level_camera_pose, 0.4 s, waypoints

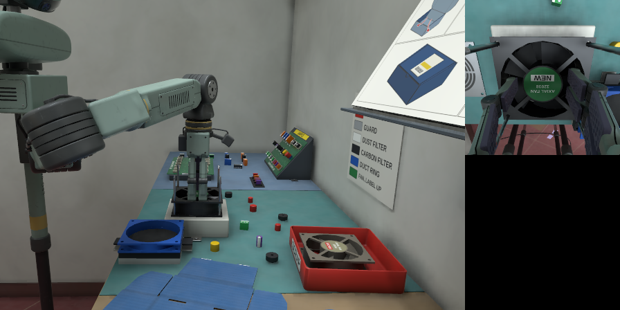R -77 272 858, 0 100 0, 7 0 -100, 67. Base. Camera 366, 1 21 98, 100 -3 0
R481568464500600500507500400067 B500500500

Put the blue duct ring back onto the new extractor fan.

R481557464500600503507503400067
